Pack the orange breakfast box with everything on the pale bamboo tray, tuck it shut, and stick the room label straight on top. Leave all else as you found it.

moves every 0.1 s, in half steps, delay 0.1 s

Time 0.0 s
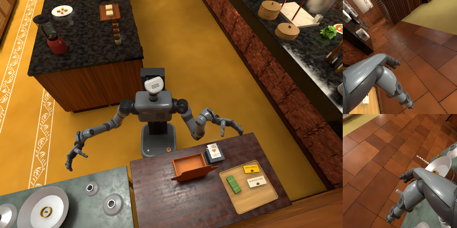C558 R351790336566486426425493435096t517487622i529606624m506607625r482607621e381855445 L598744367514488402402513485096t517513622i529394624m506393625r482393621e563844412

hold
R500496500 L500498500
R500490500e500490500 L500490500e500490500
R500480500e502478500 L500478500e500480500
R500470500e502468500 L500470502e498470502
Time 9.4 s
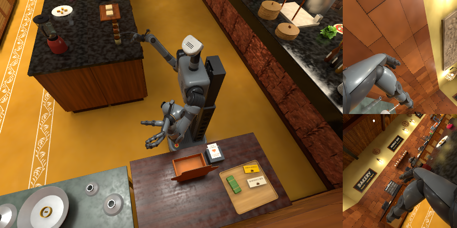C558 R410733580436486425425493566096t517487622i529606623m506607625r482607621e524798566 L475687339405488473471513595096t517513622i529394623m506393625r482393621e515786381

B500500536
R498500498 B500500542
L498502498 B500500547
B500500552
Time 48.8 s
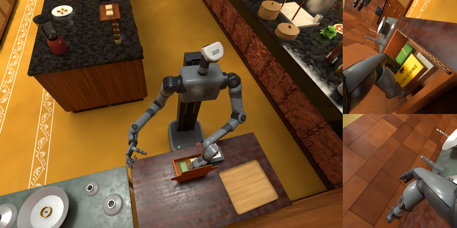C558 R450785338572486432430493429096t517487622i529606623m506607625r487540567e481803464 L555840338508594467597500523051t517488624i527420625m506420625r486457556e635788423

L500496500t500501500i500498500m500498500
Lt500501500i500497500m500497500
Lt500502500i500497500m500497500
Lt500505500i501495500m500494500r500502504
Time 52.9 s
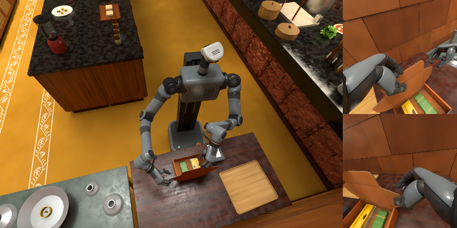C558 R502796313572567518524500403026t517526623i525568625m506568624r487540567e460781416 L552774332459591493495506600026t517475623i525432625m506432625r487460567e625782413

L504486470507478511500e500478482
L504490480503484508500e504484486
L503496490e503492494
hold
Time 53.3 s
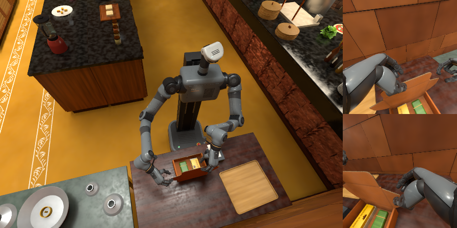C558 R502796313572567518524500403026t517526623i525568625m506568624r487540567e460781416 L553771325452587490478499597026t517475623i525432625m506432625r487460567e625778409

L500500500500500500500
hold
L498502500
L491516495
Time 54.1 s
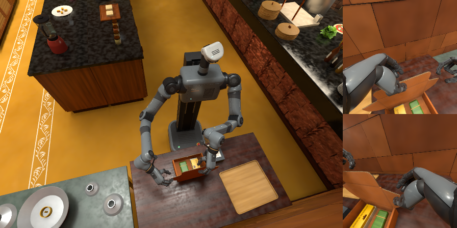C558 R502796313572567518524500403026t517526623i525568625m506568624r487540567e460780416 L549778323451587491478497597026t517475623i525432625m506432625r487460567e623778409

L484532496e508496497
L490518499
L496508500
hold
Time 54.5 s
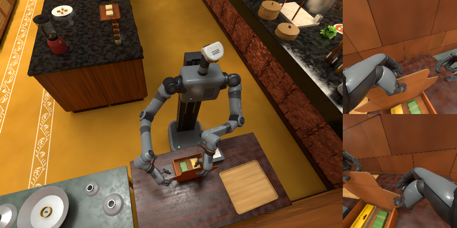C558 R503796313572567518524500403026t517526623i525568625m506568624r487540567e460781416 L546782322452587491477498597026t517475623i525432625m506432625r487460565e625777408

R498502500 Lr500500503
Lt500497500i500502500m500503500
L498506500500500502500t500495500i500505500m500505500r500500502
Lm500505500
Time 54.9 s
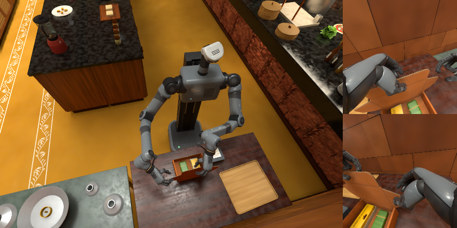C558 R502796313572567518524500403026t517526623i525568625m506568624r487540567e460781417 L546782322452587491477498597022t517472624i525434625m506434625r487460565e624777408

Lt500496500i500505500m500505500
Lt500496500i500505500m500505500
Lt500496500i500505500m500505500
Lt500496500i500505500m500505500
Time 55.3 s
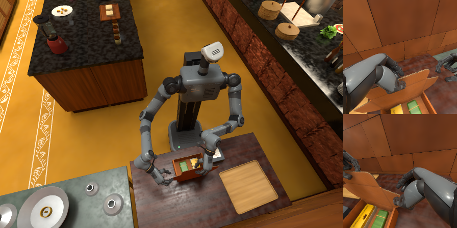C558 R502796313572567518524500403026t517526623i525568625m506568624r487540567e460781417 L546782322452587490477498597011t517467624i525440625m506441625r487460565e625777408

Lt500496500i500505500m500505500
Lt500501500i500505500m500505500
Lt500501500i499505500m500505500
Lt500496499i500502499m500502499
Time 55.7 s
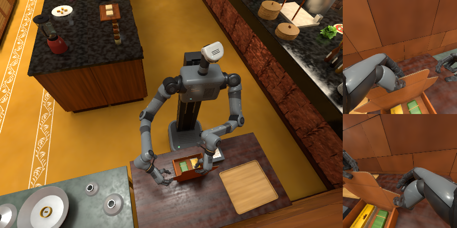C558 R502796313572567518524500403026t517526623i525568625m506568624r487540567e460781417 L546782322452587491477498597005t517467624i524445625m506446625r487460565e625777408

L495508505490500499500t501484495i500506497m500505496r500499500
R500502498 L494508513480500496500t503473490i499510495m500510494r500499498
L495510522472498495500t504468485i499513494m500513493r500500497
R500500498 L495510526466498494500r500500497
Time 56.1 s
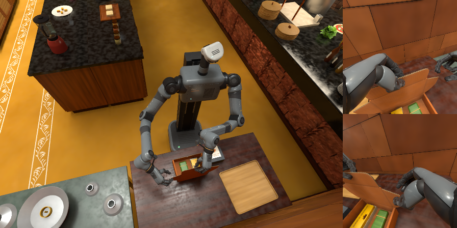C558 R502796313572567518524500403026t517526623i525568625m506568624r487540567e460781417 L546782324454587482478508597000t517463623i524449623m506449623r487458563e626779410

L495512528465500494500m500512493r500500497
L495514528465500494500t504471487i499514494
L495516526465498492500t504472487r500499497
L495518526463498491500i499515493e518522532
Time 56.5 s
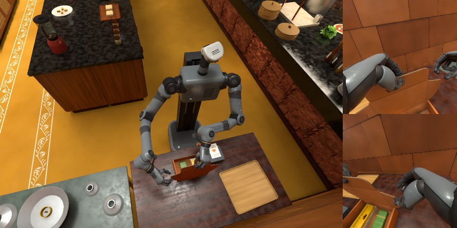C558 R502796313572567518524500403026t517526623i525568625m506568624r487540567e460781416 L544783329458581460479535591000t517461623i524447624m506449623r487458560e630785417

L495520524463500491500
R502502498 L495524522465500492500r500500498
L496526520465500492500
L496528520465500492500
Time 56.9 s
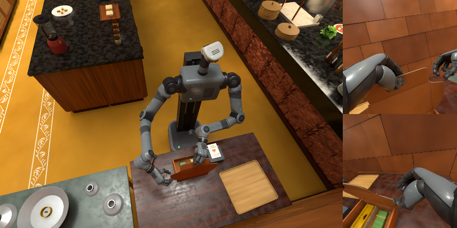C558 R502796313572567518524500403026t517526623i525568625m506568624r487540567e460780416 L543784334463570438482560578000t517461622i524446624m506449623r486457557e633789423

L496532518465498492500e511510522
L496536514465498492500t503474488i499518492e510506513
L499540510465500492500t504472487i499515493e509504509
L499544508467500492500e508500503
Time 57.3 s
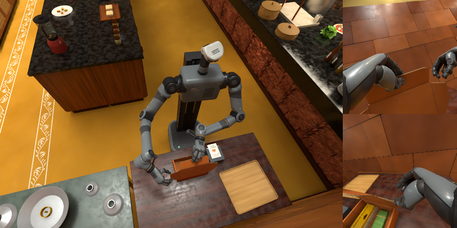C558 R503796314572567518524499403026t517526623i525568625m506568624r487540567e460781416 L542787340468550420487582556000t517460622i524446625m506448624r486457556e635792428

R499502496 L500546504467500492500
L500544502465502492500
L500546500465500492500
L500548496468500494500
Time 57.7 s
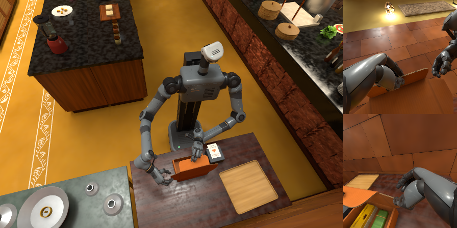C558 R502796313572567518524500403026t517526623i525568625m506568624r487540567e460781417 L542793341470532410493593535000t517460623i524446624m506446624r486457556e636791427

L504552484480502496500
R498502498 L505552474t505472486i499513495m500517491
L505540478
Li499514494m500520491
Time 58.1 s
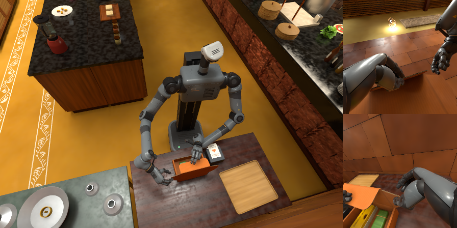C558 R502796314572567518524499403026t517526623i525568625m506568624r487540567e460780416 L542800338471518406495598520000t515461623i524447624m506441625r486457556e631790423

L501524492
hold
hold
hold
L501518492t503484494i499508497m500512496
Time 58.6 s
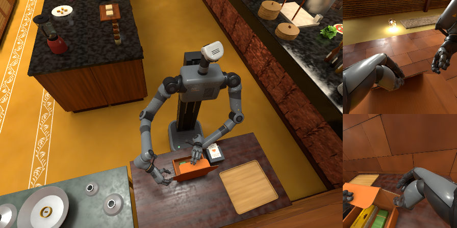C558 R502796314572567518524499403026t517526623i525568625m506568624r487540567e460781417 L542800338471517406495598520000t515461623i524447624m506440625r486457556e631790423

L501512492t500498500i500501500m500501500
R499502494 L501508494t500501500i500499500m500499500
R499502494 L500502496t500501500i500499500m500499500
L502494502t501502499i500499499m500499499
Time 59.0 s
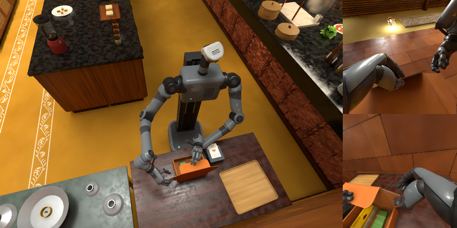C558 R502796313572567518524500403026t517526623i525568625m506568624r487540567e460781416 L542801338471520407495597522004t514462623i524444625m506438626r486457556e632790423

R498500500 L506490515t500502499i500499499m500498499
R498500500 L517484540t501508500i501491499m500493499r500501503
R500500498 L533478558504500502500t501511501i501487499m500490499r500502506
L548482550515502508500t502509501i501488499m500493500r500503507
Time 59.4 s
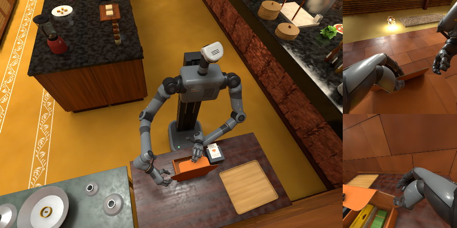C558 R501796313572567518524500403026t517526623i525568625m506568624r487540567e460780416 L544798344470522407495597524015t515467623i525437625m506434625r487458558e636790426

L559488529527504513500i501492499m500499500r500501506
R500500498498500500500 L565492516532504516500t501502500i500498500m500503500r500500505e570482537
L567494512532504516500i500502501m500505499
L567496510532506516500t500501500i500504501m500505499
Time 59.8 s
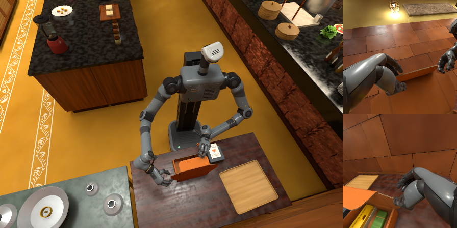C558 R502796312572567517524499403026t517526623i525568625m506568624r487540567e460780416 L557796350465537414487589543029t517474623i526428624m506429625r487460565e650789434

L567494510534506516500m500505499
R500500500 L567496510534506516500i500502500
R498500500 L567496510532504516500e558452535
L566496508533504514500m500499500e559442531
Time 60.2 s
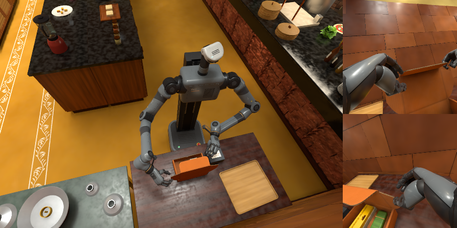C558 R502796312572567517524499403026t517526623i525568625m506568624r487540567e460780416 L571796353456553428480573565025t517474623i525431625m506434624r487460566e664781443

L564496508533506514500e555438531
R498502500 L558496501532506516500e547438526
R498500500 L553496494532506516500
L544498483533506514500
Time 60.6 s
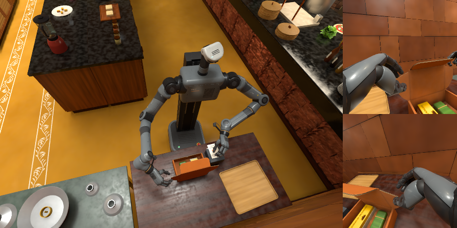C558 R501796312572567517524499403026t517526623i525568625m506568624r487540567e460780416 L585795354445564447476549584026t517474623i525432625m506432624r487460566e678765451

L538502472535504514500
R498500498 L527504459535504514500
L518506450534506516500
L511506443532506516500e497448443
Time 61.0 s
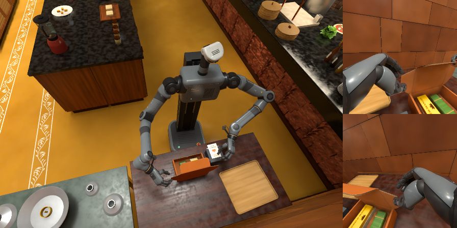C558 R501796312572567517524499403026t517526623i525568625m506568624r487540567e460780416 L591796348437568464475527593026t517474623i525432625m506432624r487460566e680757448

L506506438533504514500e492444435
R500502500 L505504446527504509500
L502502464519502506500
L502500482510500503500
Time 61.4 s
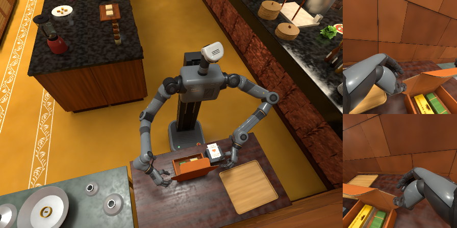C558 R501797312572567517524499403026t517526623i525568625m506568624r487540567e460780416 L592798337429568481477504597026t517474623i525432625m506432624r487460566e679747436

R502498500498500500500
hold
hold
R512512503500502500500 L488514497
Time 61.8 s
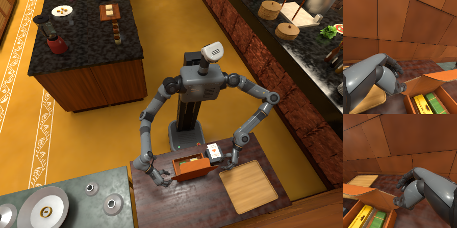C558 R501796312572567517524498403026t517526623i525568625m506568624r487540567e461780416 L592798335428567483477501597026t517474623i525432625m506432624r487460566e678744433

R526524505 L477530493500498502500
R534532506500506500500 L469534492500494502500
R535532508500508500500 L469532492500490500500
R531528510500510498500 L469528492500490500500
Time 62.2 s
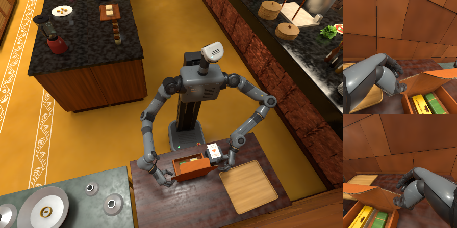C558 R507802312573567515521498402026t517526623i525568625m506568624r487540567e462783418 L587803334428567481475501597026t517474623i525432625m506432624r487460566e676750431

R523522509500508500500 L472524495500492500500
R515514506500504500500 L484514498
hold
hold
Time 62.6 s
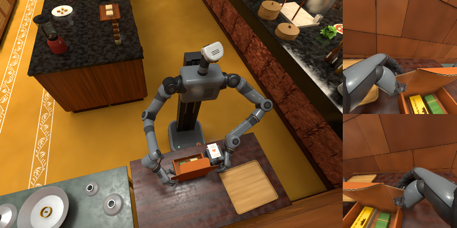C558 R511806314574567511517498401026t517526623i525568625m506568624r487540567e464787421 L582807333429567478470500595026t517474623i525432625m506432624r487460566e672758429

hold
Rt500505500i500495500m500496500 Lt500495500i500505500m500505500
R500500500 L500500500
Rt500505500i499495500m500495500 Li500505500m500505500
Rt500504500i499495500m500495500 Lt500496500i500505500m500505500
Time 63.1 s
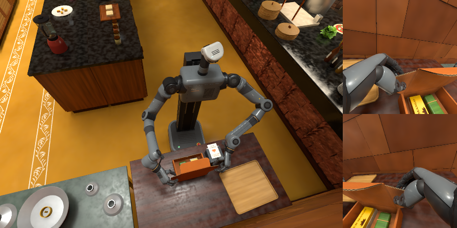C558 R511806314574567511517498401018t517530623i525564625m506564624r487540567e464787421 L583807333429567478470501595018t517470623i525436625m506436624r487460566e672758429

Rt500504500i499495500m500496500 Lt500496500i500505500m500505500
Ri499494500m500495500 Lt500496500i500505500m500505500
Rt500504500i499494500m500495500 Lt500496500i499505500m500505500
Rt500504500i499494500m500495500 Lt500496500i499505500m500505500
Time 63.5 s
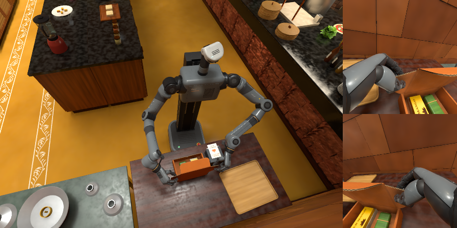C558 R511806314574567511517498401007t517534623i524557625m506558624r487540567e464787421 L583807333429567478470501595007t517466623i524442625m506443625r487460566e672758429

Rt500504500i499494499m500495500 Lt500496500i499506500m500505500
Rt500504500m500495500 Lt500496500i500505500m500504500
R500500502500506500500t500505499i500496499m500498499 L500500502500494500500t500499499i500501499m500501499
R499500506500516500500t502517494i499491497m500494496r500500497 L497502506500484500500t502488495i500505497m500506496r500500499e496514503
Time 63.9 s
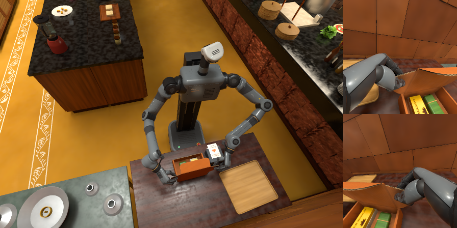C558 R511806314574567511516498401000t517536624i524553625m506554625r487540567e464787421 L583807333429567477470501595001t517464624i524447625m506446625r487460566e672758429

R499502512502526500500t504527487i499486493m500489492 L495502511500474500500t503476490i499511495m500511494r500500497
R498502516500532500500t504530485i499484492m500486492r500500497 L492502513500466500500t504470485i499515493m500515491
R500502518500538498500i499483492m500485492r500500497 L492502515500462502500r500500497
R500502518500538498500r500500497 L488502515500462502500t505472486r500500497e474540495
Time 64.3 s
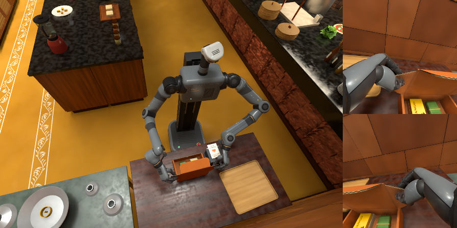C558 R511806316574567493492498400000t516540623i524552624m506554624r487540563e464791432 L582808335437567461448500585000t516461622i524448624m506446624r487460563e669766430

R502502518500538498500r500500497 L486502514500462500500t505472487m500516491e467538488
R506502519500538500500r500500497 L484502516500462500500r500500497e462540485
R511502524502540500500 L480504518500462500500i499513494r500500497e452544482
R517502526502538498500t506528487m500483491r500501497 L474504519500462502500e442546479
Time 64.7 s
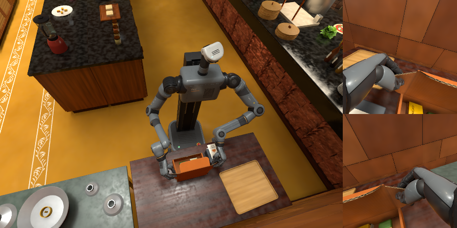C558 R511806319569567472464498407000t515540622i524552625m506555625r487541560e472799443 L580808337451567444426501567000t515460622i524448624m506445625r487459560e661774428

R523500527500532498500 L468504516502466502500t506473487r500499498e438540478
R527500524500526498500 L464504512502474500500e438538482
R528502516500516498500m500485491r500501499 L471504507500484500500i499516493r500499498e451534492
R523502507500506498500 L484504502500492502500
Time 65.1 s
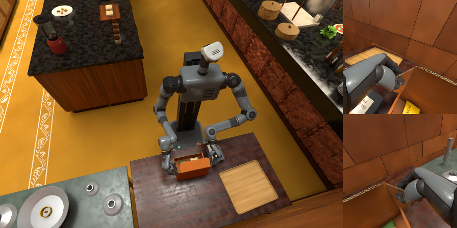C558 R513806324562566458445498417000t517539623i524553625m506552623r487542557e484805450 L575808340463566435413501550000t518460622i524445625m506448624r487458558e650782425

Rt505529486i498480491m500488493r500501499 Li499518492m500513493r500499499
hold
L492504499502504500500
hold
hold
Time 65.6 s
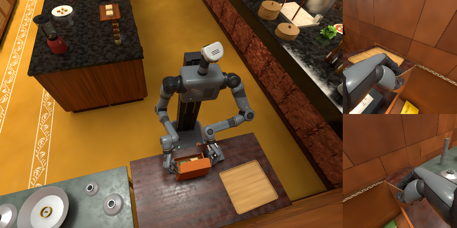C558 R513806324562566457444498417000t517539623i524554625m506552623r486543556e485805450 L575808340464566434412501548000t518460623i524445625m506448624r486458557e649783425

R521502509502506500500t503524489i499483493m500491495 L477504503502496500500t502478490i499514494m500510494
R530502522502516500500t503520492i499485494m500493497e530506518 L463506508500488500500t501481492i499513495m500509495e446528493
R539506531500518498500t502518493i499486494m500494497e524504531 L456512517496488501500t501484493i499512495m500507496e438540509
R540512537496514498500t501517494i499486495e517502540 L454522527494492501500t500486495i499512496m500507497e445544523
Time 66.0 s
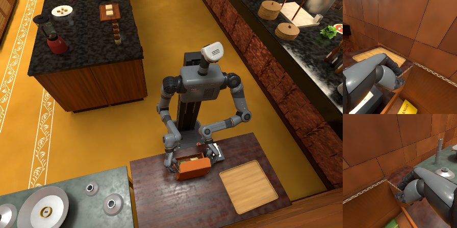C558 R515806327556566450434498425000t518539623i524557626m506553624r486543556e489806455 L572808342471565430408502540000t519461623i524443625m506447624r486458557e641788425

R533522542492506497500t501515494i499486495e498498552 L458532533492500499500t500486495i499512496m500507497e462540534
R525532543491496495500t500513495m500492496e479492558 L465540536492508499500t499488495e479536542
R519540541491490495500t500512495e479488560 L471548537494512499500t499488496e492532549
R516546536491488495500t500511496i498481494m500491496 L478552534494514499500t499489496i499515495m500509495e498528552
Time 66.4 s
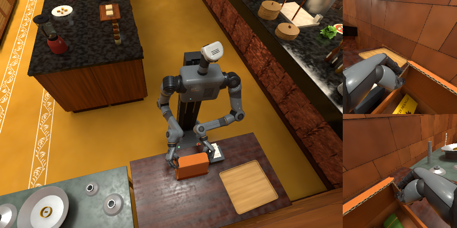C558 R516810336554561442430493429003t519540623i525562628m506556626r486543556e489805464 L568812348475560424407507536003t520460622i525438627m506444626r486458557e636794431

R512552530493486495500i498481494 L482554528492516499500e504522549
R511558528492484497500m500492496e481486540 L485556524494516499500t499489496e511514538
R511560522492484499500 L488556519494516499500m500509496
R510554515494484499500 L488550513496516500500
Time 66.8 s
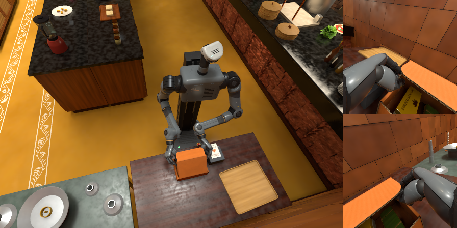C558 R514818343558555439434487426005t518538623i525563628m506555625r486543556e488802476 L567821355472555421409512541005t518462623i525437627m506443626r486458557e636798441

R513536506 L489532505
hold
R517512496 Lt502488496m500508496
hold
